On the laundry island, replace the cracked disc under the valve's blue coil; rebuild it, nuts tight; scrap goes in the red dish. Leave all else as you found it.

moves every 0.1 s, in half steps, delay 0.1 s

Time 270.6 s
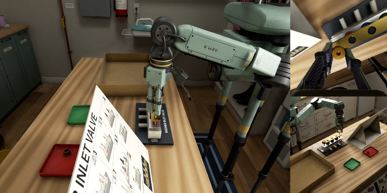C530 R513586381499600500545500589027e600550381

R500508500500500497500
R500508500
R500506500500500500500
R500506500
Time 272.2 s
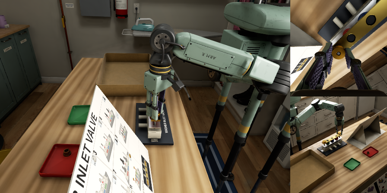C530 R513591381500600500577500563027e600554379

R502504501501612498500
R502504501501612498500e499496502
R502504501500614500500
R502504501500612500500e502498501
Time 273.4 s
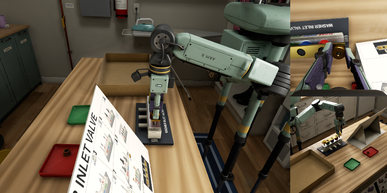C530 R513591381500600500483500401027e600556378

R502502501500612500500e498502499
R502502501500614500500e500498500
R502502501500614497500
R502504501498612499500e498502499
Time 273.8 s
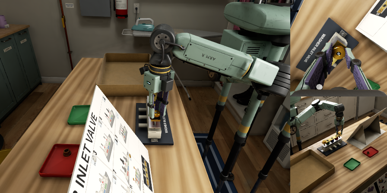C530 R513591381499600500423500436027e600556378

R502502501501612498500e500500500
R502502501501610498500e500502500
R500502500501612498500e502498501
R500502500501612498500
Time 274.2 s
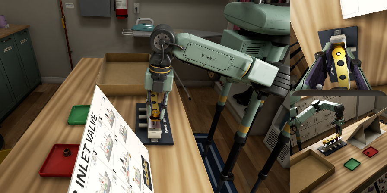C530 R513591381500600500403500522027e600556378

R500502500500610500500e502496501
R500502500500610500500e502498501
R500502500500612500500
R500502500498606499500
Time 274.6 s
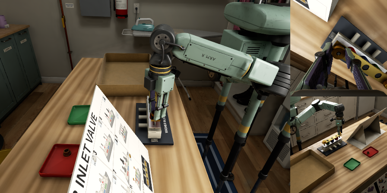C530 R513591381500600500440500580027e600556378

R500502500500568500500
R500502500500524500510
R500502500500504500509
hold
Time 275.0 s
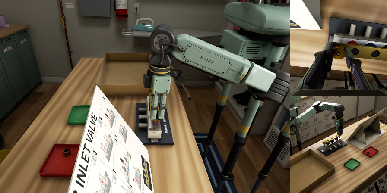C530 R513592381500600500487500599030e598560377

hold
R500500500500492500500
R500500500500456500500
R500500500500414500500
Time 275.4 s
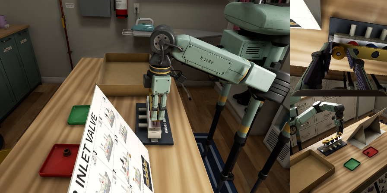C530 R513592381500600500481500598036e598560377

R500500500500392500500e511462513
R500500500500390500500
R500500500500388500500
R500500500499392502500e505484506
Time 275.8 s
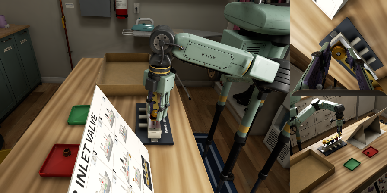C530 R513592381500600500418500558036e600553379

R500498500499388502500e503494502
R500500500502388501500
R500500500502388501500e500500500
R500500500500388500500e501504498
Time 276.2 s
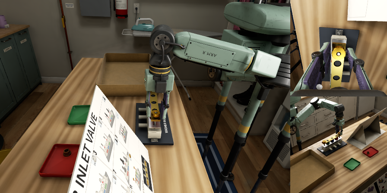C530 R513592381500600500402500481036e601550380

R500500500500388500500e498510496
R500500500500390500500
R500500500500388500500e500502500
R500500500500388500500e500500500
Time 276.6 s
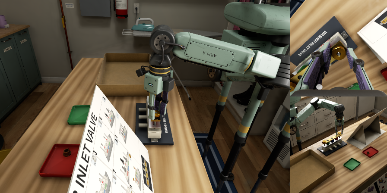C530 R513592381500600500446500416036e601551380

R500500500500388500500e500506497
R500500500500390500500e502496501
R500500500500388500500e501504498
R500500500500388500500e500500500
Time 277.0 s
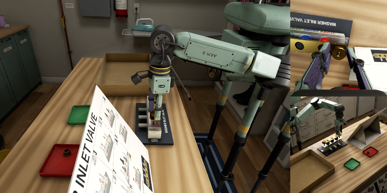C530 R513592381500600500525500403036e601551380

R500500500500390500500e500500500
R500500500500388500500e500500500
R500500500500388500500e502498501
R500500500500390500500e501504498
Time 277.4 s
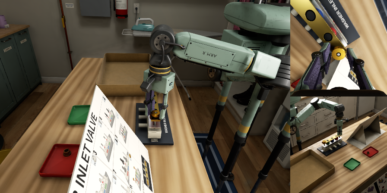C530 R513592381500600500587500451036e601551380

R500500500500388500500e502496501
R500500500500390500500e498502499
R500500500498390499500e502498501
R500500500500390500500e500502500
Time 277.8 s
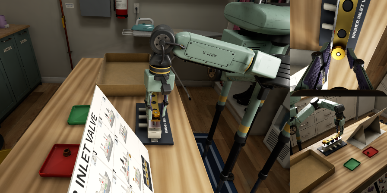C530 R513592381500600500596500529036e601551380

R500500500500388500500e502498501
R500500500500398500500e500500500
R500500500500434500500
R500500500500474500500
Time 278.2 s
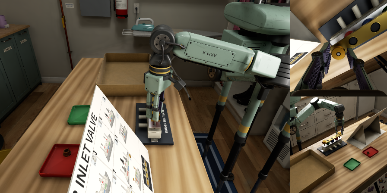C530 R513592381500600500550500587036e601551380

hold
R500500500500500500486
hold
hold
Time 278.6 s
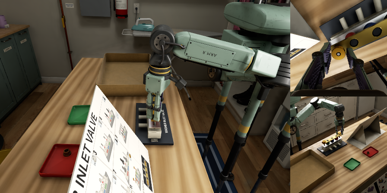C530 R513592381500600500545500589032e601550381

hold
hold
hold
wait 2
R500500500500546500500
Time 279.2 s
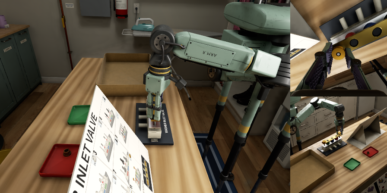C530 R513592381500600500545500589027e601550381

R500500500500590500500e491534486
R500500500500610500500
R500500500500610500500e495518494
R499500502500612500500e498504499
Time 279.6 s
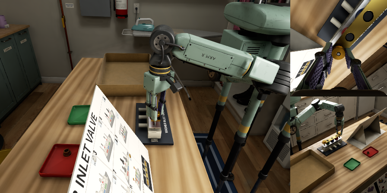C530 R513592381500600500583500556027e600555378

R499500502500612500500e498504499
R500500503500610500500e502496501
R500500503500612500500
R500500503501610498500e502496501
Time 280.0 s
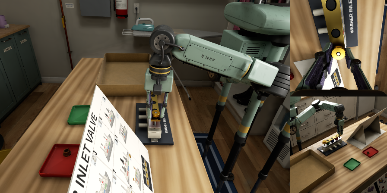C530 R513592381500600500597500477027e600556378

R500500503501612498500
R502500501500610500500e502496501
R502500501501612498500e503494502
R502500501501610498500e500500500
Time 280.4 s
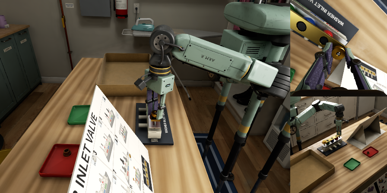C530 R513592381500600500559500420027e600556378

R503500502501612498500e502498501
R503500502500612500500
R503500502498612499500e500500500
R502500501500610497500e497498500
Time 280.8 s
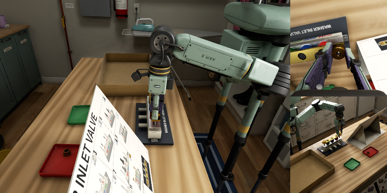C530 R513592381499600500472500404027e600556378

R502500501500610497500e500500500
R503500500501612498500e502496501
R503500500501612498500
R503500500500610500500e502496501
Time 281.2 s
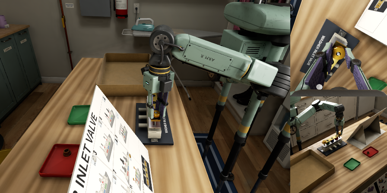C530 R513592381500600500417500445027e600556378

R503500500500612500500e502498501
R503500500498610499500e500494503
R503500500498612499500e500500500
R501500498500612500500
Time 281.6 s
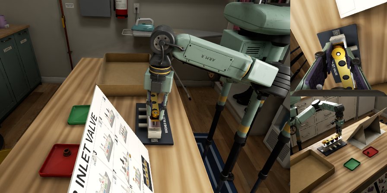C530 R513592381500600500405500532027e600556378

R501500498501610498500e500498500
R501500498498612499500
R500500500498604499500e497508498
R500500500500566500500
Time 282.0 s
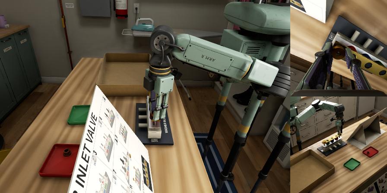C530 R513592381500600500458500591027e600557378

R500500500500526500510
R500500500500504500509
hold
hold
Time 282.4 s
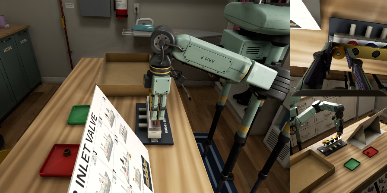C530 R513592381500600500486500599035e599558377

R500500500500492500500
R500500500500456500500
R500500500500414500500
R500500500500392500500
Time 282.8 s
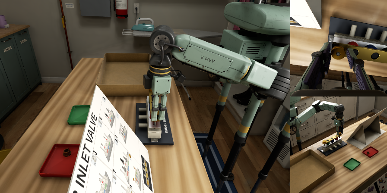C530 R513592381500600500474500597036e599558378

R500498500500390500500
R500500500500390500500
R500500500499390502500e504488505
R500500500499390502500e502498501
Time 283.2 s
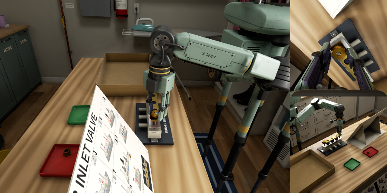C530 R513592381500600500413500549036e601551380

R500500500502388501500e500506497
R500500500500388500500
R500500500500390500500e498502499
R500498500500392500500
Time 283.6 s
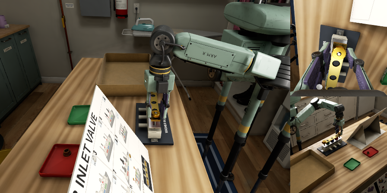C530 R513592381500600500402500480036e601550380

R498500499500390500500e501504498
R501500498500388500500e501504498
R500500500499388502500e500508497
R500500500499392502500e500502500
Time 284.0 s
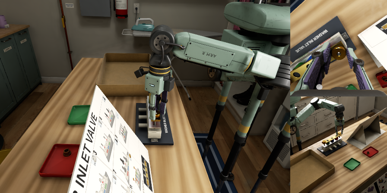C530 R513592381500600500456500410036e601551380

R500500500500390500500e500494503
R500500500500388500500e500500500
R500500500500388500500e500500500
R500500500500392500500e500506497
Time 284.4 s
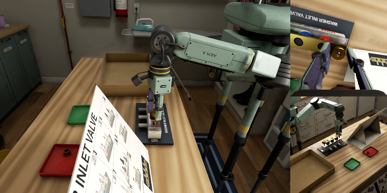C530 R513592381500600500535500406036e601551380

R500500500500390500500
R500500500500388500500e501502498
R500500500500390500500e501502498
R500500500500390500500e498510496
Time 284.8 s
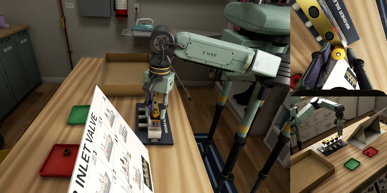C530 R513592381500600500592500461036e601551380

R500500500500390500500e502500501
R500500500499392502500e502500501
R500500500500388500500e502498501
R500500500500390500500e500498500
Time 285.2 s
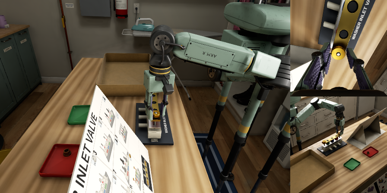C530 R513592381500600500592500539036e601551380

R500500500500396500500
R500500500500434500500
hold
hold
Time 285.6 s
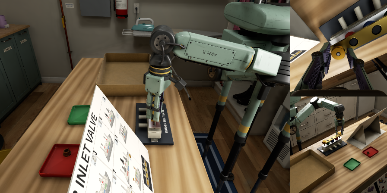C530 R513592381500600500547500588036e602549381

R500500500500500500487
hold
hold
hold
hold
